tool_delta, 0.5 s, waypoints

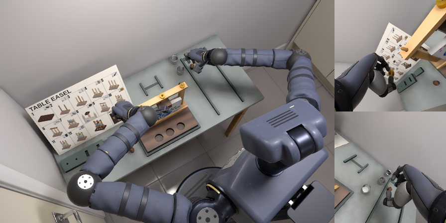R 134 1232 751, -9 100 -2, -62 -3 79, 19, tips 17 23 106, 17 71 108, 6 43 74, -10 40 66, -21 39 59. L -166 1110 428, -36 91 -20, 49 0 -87, 7, tips 17 -31 106, 18 -62 107, 6 -44 67, -10 -41 60, -22 -41 54. Base. Camera 1405, 1 92 39, 100 -1 0

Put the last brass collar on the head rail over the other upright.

R433549577502493514501t500500500m500500499r500500500l499500499 L560490435511491522497t501498499i501504498m500500500r500500500l500500500
